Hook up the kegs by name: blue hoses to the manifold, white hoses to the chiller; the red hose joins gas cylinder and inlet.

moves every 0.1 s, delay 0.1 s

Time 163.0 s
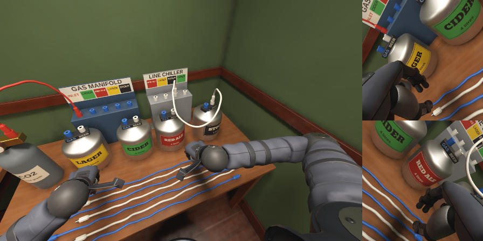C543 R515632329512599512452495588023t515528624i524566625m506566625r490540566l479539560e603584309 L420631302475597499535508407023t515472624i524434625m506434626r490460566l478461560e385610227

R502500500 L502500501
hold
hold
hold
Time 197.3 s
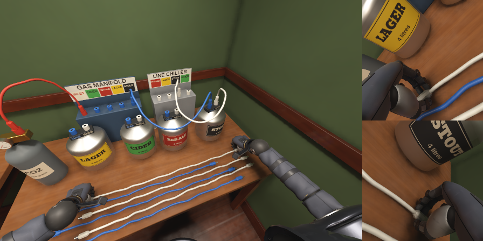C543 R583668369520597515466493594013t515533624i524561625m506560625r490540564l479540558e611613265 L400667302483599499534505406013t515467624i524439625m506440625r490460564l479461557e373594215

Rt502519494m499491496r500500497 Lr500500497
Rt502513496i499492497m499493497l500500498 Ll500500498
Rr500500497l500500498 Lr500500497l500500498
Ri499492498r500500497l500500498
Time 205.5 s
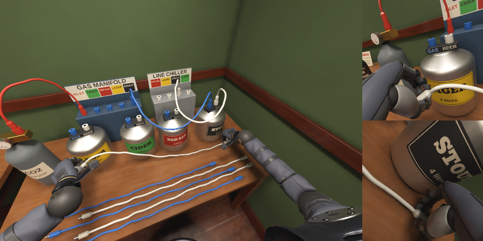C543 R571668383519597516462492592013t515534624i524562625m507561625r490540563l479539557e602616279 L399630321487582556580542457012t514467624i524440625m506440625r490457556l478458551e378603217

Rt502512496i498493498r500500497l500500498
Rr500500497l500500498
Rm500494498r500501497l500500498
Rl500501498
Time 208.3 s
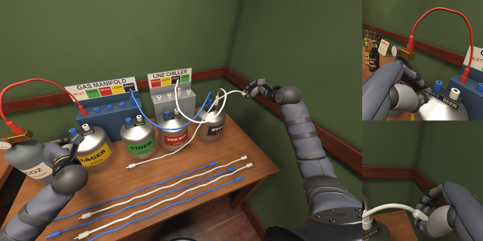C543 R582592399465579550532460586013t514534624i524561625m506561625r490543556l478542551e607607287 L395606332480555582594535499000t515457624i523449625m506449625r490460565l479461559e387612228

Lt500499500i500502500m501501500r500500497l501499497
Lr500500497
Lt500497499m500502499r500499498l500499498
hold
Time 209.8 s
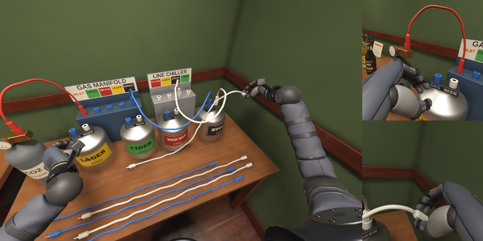C543 R582592399465579550532460586013t513533624i523561625m506561625r490543556l478542551e606607288 L400608327488562577592537485019t515470624i524436625m506436625r490459563l479461559e384610224

L521523501489514504500r499500502
Rt502515495 L521525503489514504500e496495501
L521526505489514504500r500501501e497496505
L521526506489513504500r500501501e500499507
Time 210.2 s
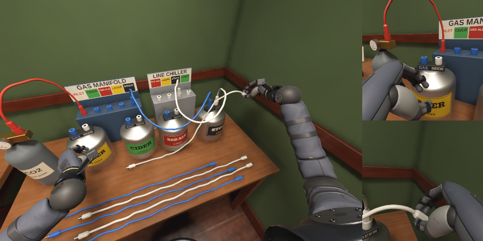C543 R582592399465579550532460586013t513533624i523561625m506561625r490543556l478542551e606607287 L409617327497572569585538463024t515472624i524434625m506434625r490459565l478461560e382608222

L522527506488513504500
L522527505488514504500
L522528505489514504500
L522528505489514504500
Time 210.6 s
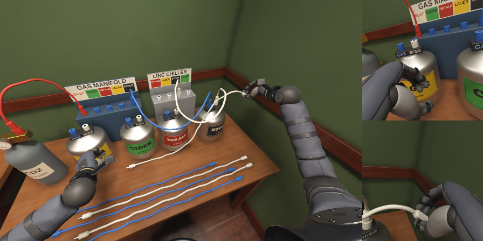C543 R582592399465579550532460586013t514533624i523561625m506561625r490543556l478542551e606607287 L420631329506585553570534438024t515472624i524434625m506434625r490460566l478461560e383608226

L522527505489513504500
L522527506489513504500
L520527507489514504500e504500518
L518526508489514504500
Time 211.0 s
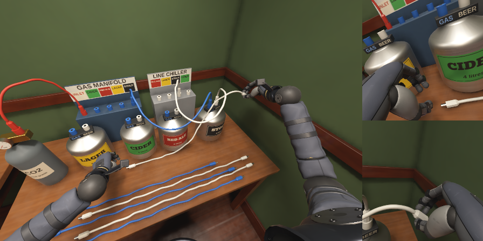C543 R582592399465579550532460586013t514533624i523561625m506561625r490543556l478542551e606607287 L430644331509593536554526420024t515472624i524434625m506434625r490460566l478461560e385610231

L512523510490512504500
L507519512491510503500
L503514510494508502500
L500508507496505502500
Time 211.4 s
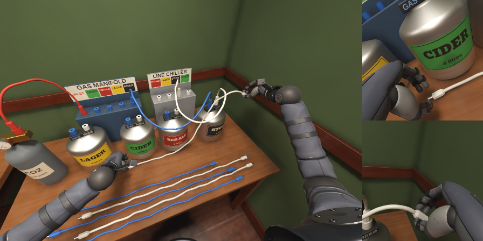C543 R582592399465579550532460586013t514533624i523561625m506561625r490543556l478542551e606607287 L434653335509597521538516409024t515472624i524434625m506434625r490460566l478461560e387610239

L499503504498502501500
L499500502
hold
hold
L500504503
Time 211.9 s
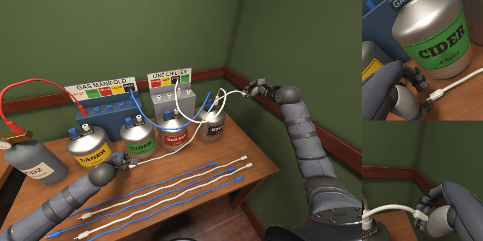C543 R582592399465579550532460586013t514533624i523561625m506561625r490543556l478542551e606607287 L434655337508598518535514407024t515472624i524434625m506434625r490460566l478461560e388609242

L501509506
L502514509500499500500
Rt503515495 L501518510
L501521508500499500500
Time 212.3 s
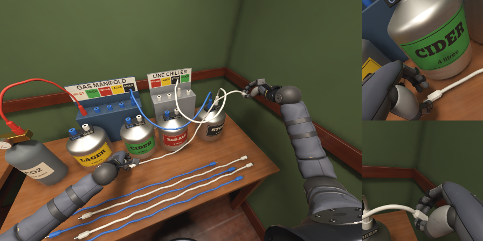C543 R582592399465579550532460586013t514533624i523561625m506561625r490543556l478542551e606607287 L435658339508598518535514407024t515472624i524434625m506434625r490460566l478461560e390611243

L500520504500499500500e507505503
L500515502e504503502
L500509501
L500504500
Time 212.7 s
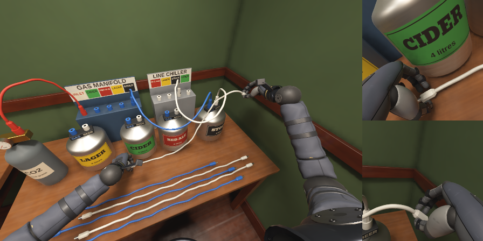C543 R582592399465579550532460586013t514533624i523561625m506561625r490543556l478542551e606607287 L435667342508598518536514408024t515472624i524434625m506434625r490460566l478461560e393613244

hold
hold
Lt500497500i500503500m500504500
Li500504500m500505500
L499502500t500496500m500505500
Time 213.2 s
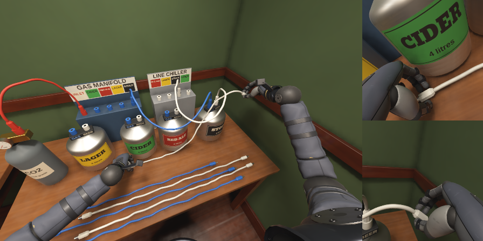C543 R582592399465579550532460586013t514533624i523561625m506561625r490543556l478542551e606607288 L435667342508598518536514408023t515472624i524434625m506434625r490460566l478461560e393613245

Lt500497500i500504500m500505500
Lt500497500i500504500m500505500
Lt500502500i500504500m500500499
Lt500497499i500501499m500502498
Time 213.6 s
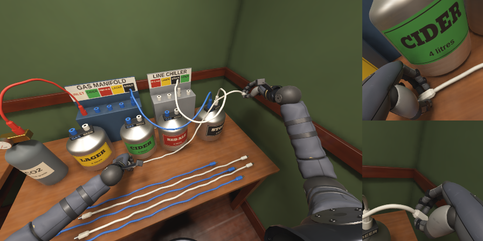C543 R582592399465579550532460586013t514533624i523561625m506561625r490543556l478542551e606607288 L435667342508598518536514408015t515470624i524439625m506440626r490460566l478461560e393613245

Lt501489497i499503498m500506497r500499498l501500498
Lt502481494i498506497m500509496r500500497
Lt502480494i498508498m499509497r500500497l501500497
Lr500500497
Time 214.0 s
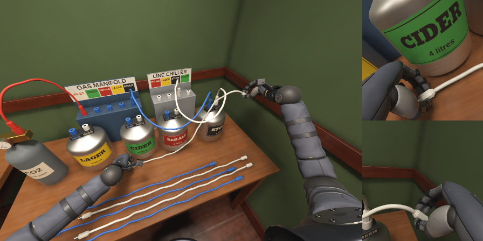C543 R582592399465579550532460586013t514533624i523561625m506561625r490543556l478542551e606607288 L435667342508598518536514408013t515469624i523440624m507441625r490460564l479461558e393613245

Lm499509496r500500497l501500497
Li499508497m500510496r500500497
Lr500500497l500500498
Lt501482494r500499497l500500498
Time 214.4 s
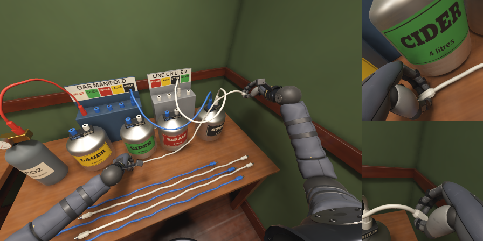C543 R582592399465579550532460586013t514533624i523561625m506561625r490543556l478542551e606607288 L435667342508598518536514408013t516468624i523440625m506441625r490460561l479461555e393613245

hold
Lr500499498l500499498
R500500499 Lt501481493i499509497m499510495r500499498
R501500494 L500499498t501480493
R504501488 L500496495m499511495r500499499l500499499
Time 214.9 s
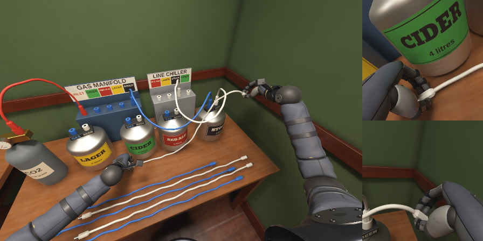C543 R582592399465579550532460586013t514533624i523561625m506561625r490543556l478542551e606607287 L435667342508598518536514408013t516468624i523440625m507441625r490459557l479460552e393613244

R506501480 L500494490r499498499
R507502473 L500494485
R505504470 L500496483
R504507471t502516495m499492497 L500497482
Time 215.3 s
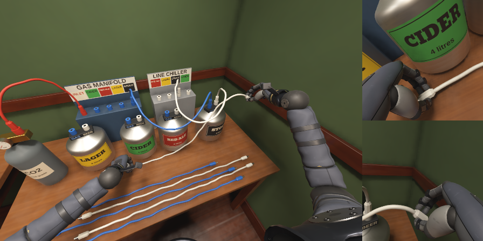C543 R584593392465579550532460586013t514533624i523561625m506561625r490543556l478542551e609609280 L435666339508598518536514408013t515468624i523440625m506441625r490458556l478459551e391613241

R503508472t502518494i499492498m499491497 L501499483
R501509472t502516495i500494498m499492497 L501500483
R500511472 L500500483
R499512473t501515495m500493497 L500502483
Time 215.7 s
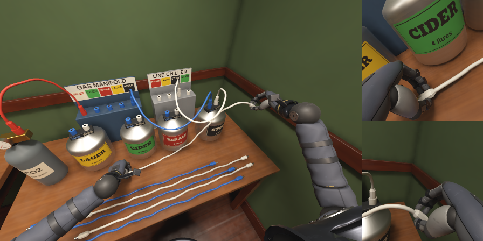C543 R585596378465579550532460586013t514534624i524561625m505561625r490543556l478542551e610614268 L435665330508598518536514408013t515468624i523440625m506441625r490457556l478459551e389613236

R498512474 L500503484e495497490
R497512477 L501504486e496497492
R497510483 L500505491
R498506490 L500505495
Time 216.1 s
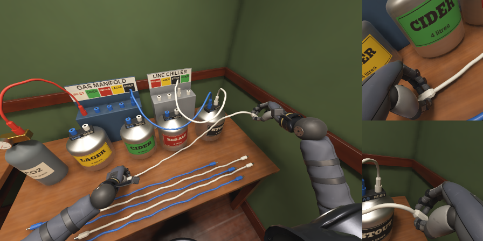C543 R585601368465579550532460586013t514533624i524561625m506561625r490543556l478542551e607618256 L435666324508598518536514408013t515468624i523440625m506441625r490457556l478459551e387612231

R499503496
R500501499
hold
hold
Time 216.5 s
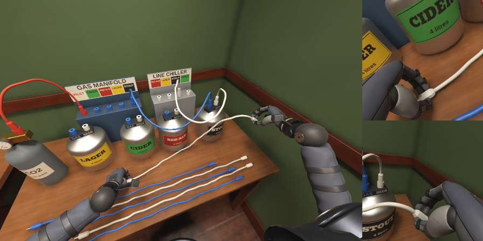C543 R584603364465579550532460586013t514533624i524561625m506561625r490543556l478542551e606619253 L435668322508598518536514408013t515468624i523440625m506441625r490457556l478459551e387612230

Lt500486496i499506498m499507497
Lt500497499i500501499m500502499
Lt500501500i500499500m500499500
L500501499t500502500i500498500m500498500
Lt500503500i500497500m500497500
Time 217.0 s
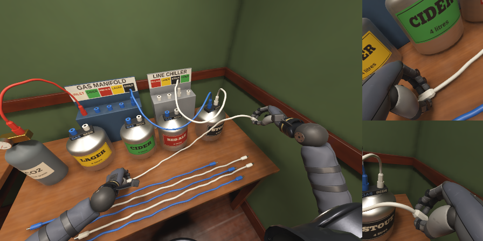C543 R584603364465579550532460586013t514533624i524561625m506561625r490543556l478542551e606619253 L435667322508598518536514408014t515469624i524440625m506441625r490457556l478459551e387612230

Li500497500
Lt500503500m500498500
L500500500t500503500
Lt500504500
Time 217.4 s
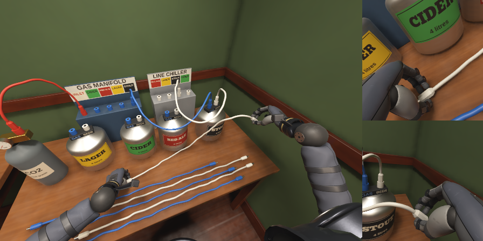C543 R584603364465579550532460586013t514533624i524561625m506561625r490543556l478542551e606619253 L435668322508598518536514408019t515470624i524436625m506437625r490457556l478459551e387612230

Li500501500
hold
Lt500502501
hold
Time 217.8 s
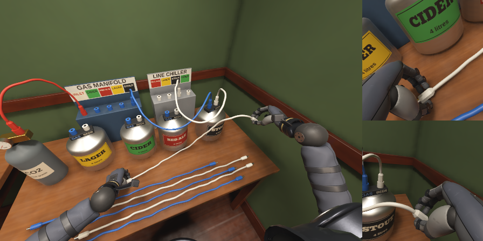C543 R584603364465579550532460586013t514533624i524561625m506561625r490543556l478542551e606619253 L435668322508598518536514408022t515473623i524436625m506436625r490457556l478459551e387612230

hold
L501498500499500502500
L501494500497499504500
L502488501495499506500t500499500i500499500m500498500r500501502l500500502
